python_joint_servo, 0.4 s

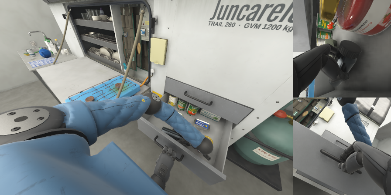R joints 16 4 -91 91 -79 -85 100, 331 93 883, 80 14 -58, 59 -3 81, 0, tips 16 38 122, 24 54 123, 6 50 123, -13 51 120. L joints 73 -1 -117 73 47 -97 89, 466 86 825, -20 56 -81, -97 -24 7, 52, tips 16 -13 123, 27 -80 125, 6 -83 125, -16 -80 121. Torso joints 429. Head 38 42. Camera 105 52 1440, 59 46 -66, 61 -79 0
right.servo_j([0.274, 0.073, -1.594, 1.585, -1.382, -1.484, 1.741])
right.gripper.move(0.000)
right.move_thumb(0.016, 0.038, 0.122)
right.move_index(0.024, 0.054, 0.123)
right.move_middle(0.006, 0.050, 0.123)
right.move_ring(-0.013, 0.051, 0.120)
left.servo_j([1.280, -0.025, -2.035, 1.279, 0.813, -1.693, 1.560])
left.gripper.move(0.052)
left.move_thumb(0.016, -0.013, 0.123)
left.move_index(0.027, -0.080, 0.125)
left.move_middle(0.006, -0.083, 0.125)
left.move_ring(-0.016, -0.080, 0.121)
torso.move(0.429)
head.move(0.659, 0.724)

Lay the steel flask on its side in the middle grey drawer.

right.servo_j([0.271, 0.075, -1.593, 1.601, -1.382, -1.487, 1.727])
right.move_thumb(0.023, 0.074, 0.102)
right.move_index(0.023, 0.036, 0.114)
right.move_middle(0.006, 0.043, 0.118)
right.move_ring(-0.013, 0.047, 0.119)
left.servo_j([1.282, -0.025, -2.035, 1.280, 0.816, -1.692, 1.560])
left.gripper.move(0.050)
left.move_thumb(0.016, -0.012, 0.123)
left.move_middle(0.006, -0.084, 0.125)
left.move_ring(-0.016, -0.081, 0.121)
